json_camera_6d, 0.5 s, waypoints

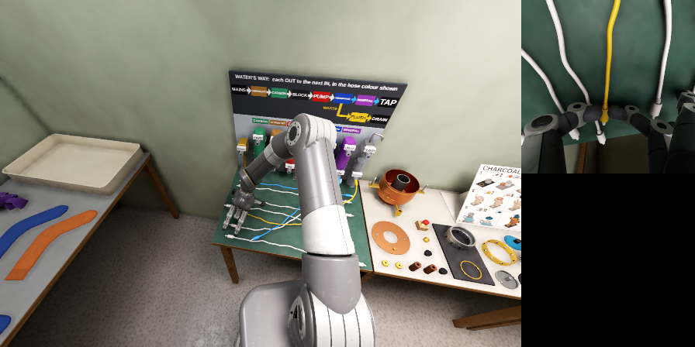R -102 198 1068, -21 66 72, -36 63 -69, 7, tips 0 -21 156, 30 115 164, 0 9 159, -30 116 164. Base. Head -8 48. Camera 1712, 0 -67 -74
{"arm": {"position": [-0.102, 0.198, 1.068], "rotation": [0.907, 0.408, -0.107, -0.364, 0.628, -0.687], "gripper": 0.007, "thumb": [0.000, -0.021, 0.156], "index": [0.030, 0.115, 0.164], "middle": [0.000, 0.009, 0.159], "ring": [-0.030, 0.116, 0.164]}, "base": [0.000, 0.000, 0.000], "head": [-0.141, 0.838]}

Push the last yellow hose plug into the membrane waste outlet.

{"arm": {"position": [-0.102, 0.186, 1.048], "rotation": [0.906, 0.407, -0.112, -0.363, 0.615, -0.700], "gripper": 0.000, "thumb": [0.000, 0.001, 0.145], "index": [0.030, 0.100, 0.175], "middle": [0.000, -0.021, 0.137], "ring": [-0.030, 0.101, 0.174]}, "base": [0.000, 0.000, 0.000], "head": [-0.141, 0.838]}
